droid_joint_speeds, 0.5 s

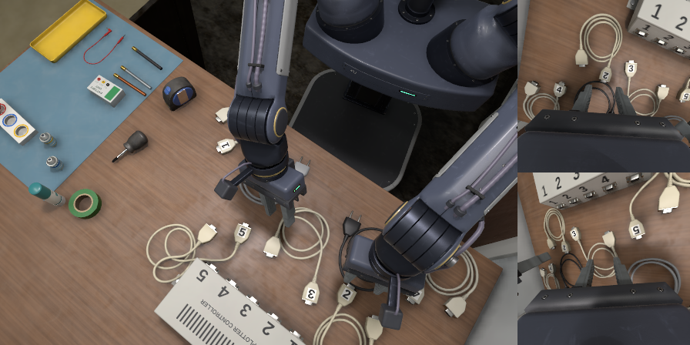R joints -11 42 -6 85 5 35 16, 599 -91 100, 30 35 -89, -20 -89 -41, 36. L joints -19 55 -8 61 -19 59 26, 647 92 102, 20 2 -98, 8 -100 -1, 43. Torso joints 448. Camera 762 -58 771, -31 -15 -94, -43 90 0

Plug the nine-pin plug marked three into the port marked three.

[0.56, -0.16, 0.55, 0.23, 0.48, -0.37, -0.39, 0.67, -0.03, 0.61, -0.02, -0.81, 0.02, 0.14, 0.13, 0.61, 0.000]
